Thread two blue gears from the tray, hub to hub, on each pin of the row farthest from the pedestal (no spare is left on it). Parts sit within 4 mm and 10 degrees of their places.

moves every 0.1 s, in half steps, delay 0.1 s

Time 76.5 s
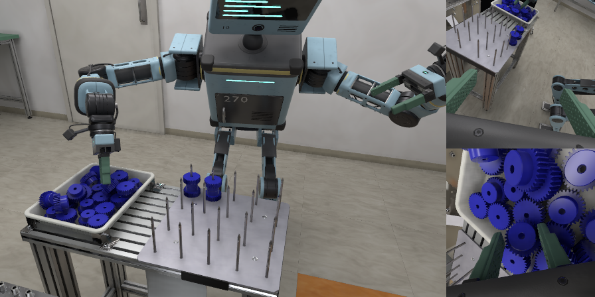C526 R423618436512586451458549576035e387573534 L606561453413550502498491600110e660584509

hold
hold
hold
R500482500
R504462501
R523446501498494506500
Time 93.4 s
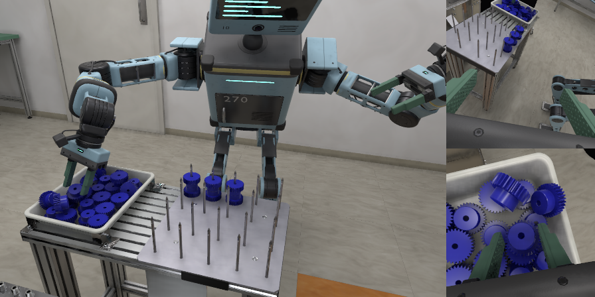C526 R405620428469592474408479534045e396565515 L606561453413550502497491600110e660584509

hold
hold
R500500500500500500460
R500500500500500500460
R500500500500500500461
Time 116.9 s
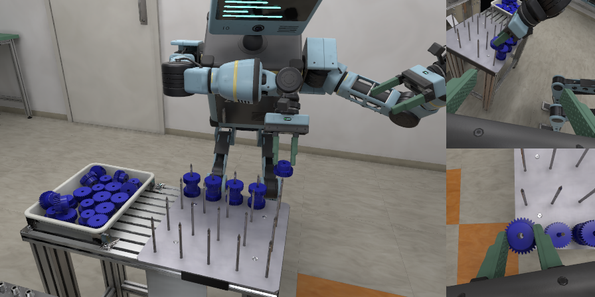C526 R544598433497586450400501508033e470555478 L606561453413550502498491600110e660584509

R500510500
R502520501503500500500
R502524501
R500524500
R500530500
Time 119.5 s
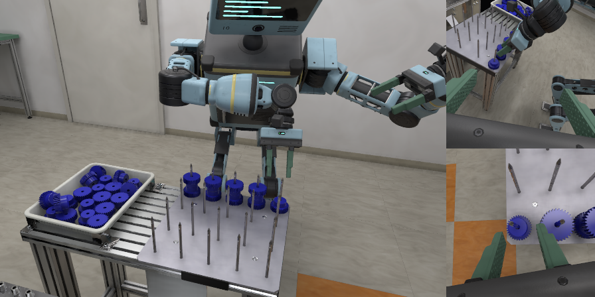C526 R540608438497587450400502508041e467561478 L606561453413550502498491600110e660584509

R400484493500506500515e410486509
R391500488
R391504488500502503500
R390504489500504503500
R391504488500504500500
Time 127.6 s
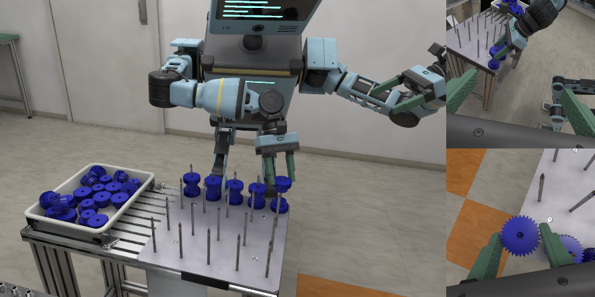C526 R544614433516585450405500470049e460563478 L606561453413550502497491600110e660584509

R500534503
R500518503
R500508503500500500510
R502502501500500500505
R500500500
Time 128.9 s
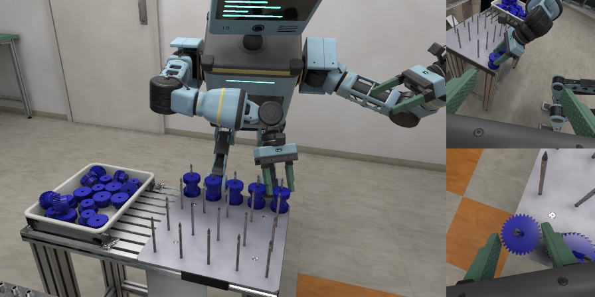C526 R544620433516585450405500470054e460566478 L606561453413550502498491600110e660584509

R496438520
R498430536
R502432549
R505444558
R508456558
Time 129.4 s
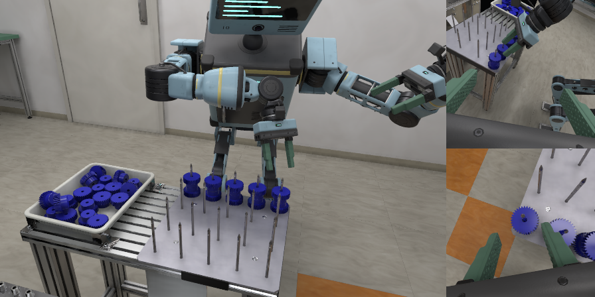C526 R543603442516585450405500469054e458557478 L606561453413550502498491600110e660584509

R509470545e509472502
R506482529
R501490514
hold
R500500500
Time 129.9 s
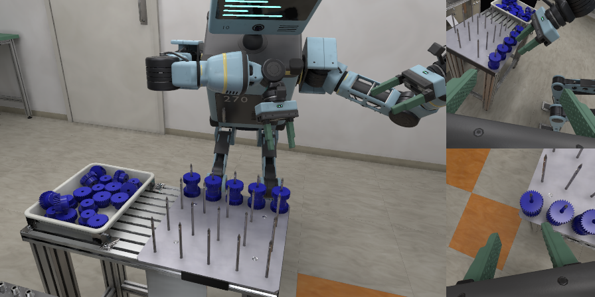C526 R545596452516585450405500470054e459551479 L606561453413550502498491600110e660584509

hold
hold
hold
hold
hold
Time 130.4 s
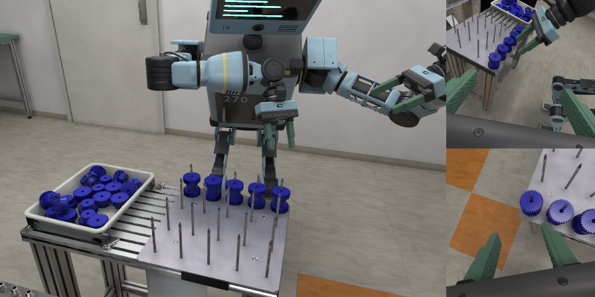C526 R545596452516585450405500470054e459551479 L606561453413550502498491600110e660584509

hold
hold
hold
hold
hold
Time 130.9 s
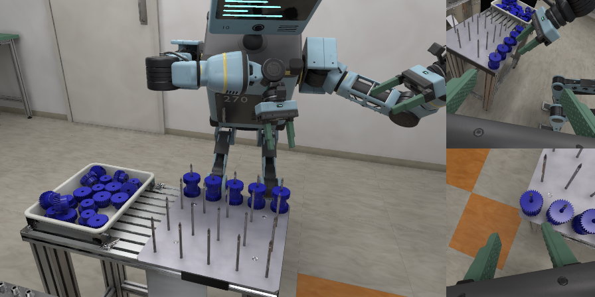C526 R545596452516585450405500469054e459551479 L606561453413550502498491600110e660584509

done
